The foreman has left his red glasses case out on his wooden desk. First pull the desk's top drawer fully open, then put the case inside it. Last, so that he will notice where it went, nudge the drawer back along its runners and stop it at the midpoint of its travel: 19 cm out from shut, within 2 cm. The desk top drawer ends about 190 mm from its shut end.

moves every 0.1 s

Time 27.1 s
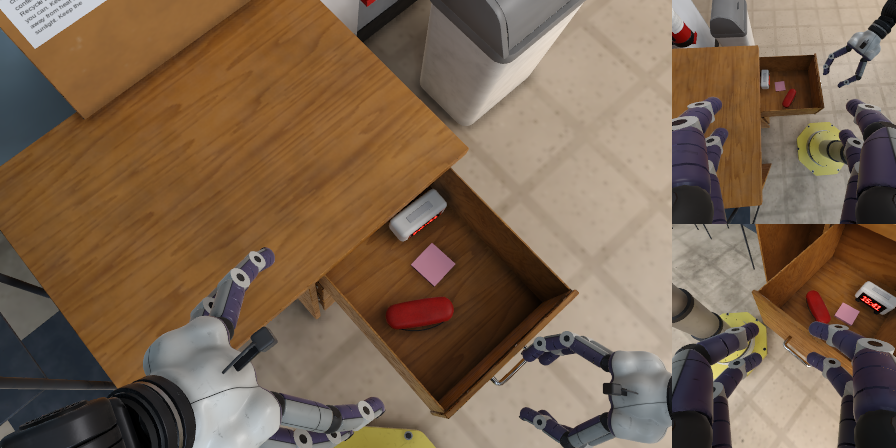C574 R601794250434574510514499599082t529446735i529554734m471554734r471446735e747698175 L490693263548581534559499419202t529617735i529383734m471383734r471617734e348596181

R519546488499502500500
R510544496499502499500
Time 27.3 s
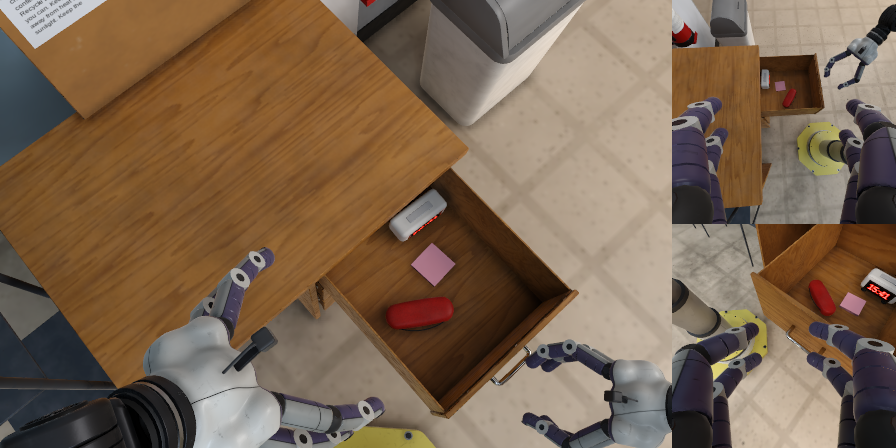C574 R605804248433574510515500599082t529446735i529554734m471554734r471446735e747697172 L490693263548581534559499419202t529617735i529383734m471383734r471617734e348596181

R503535500
R499523501
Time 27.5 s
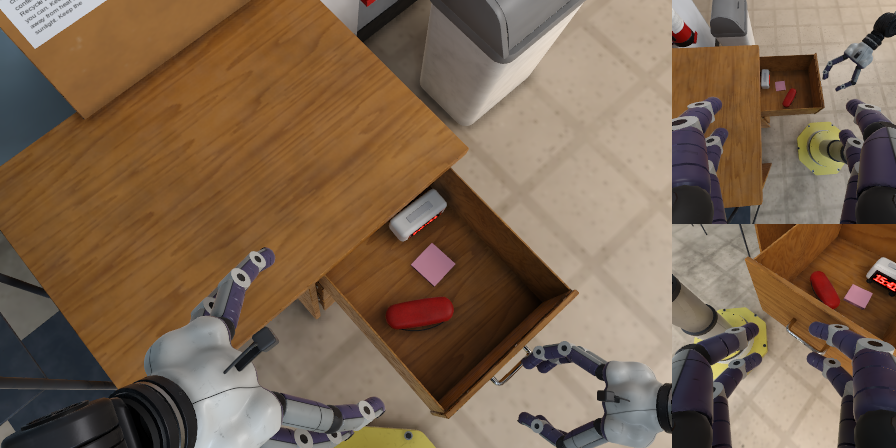C574 R605811248433574510516500599082t529446735i529554734m471554734r471446735e747701173 L490693263548581534559499419202t529617735i529383734m471383734r471617734e349596181

R499510502
R500503501500501499500
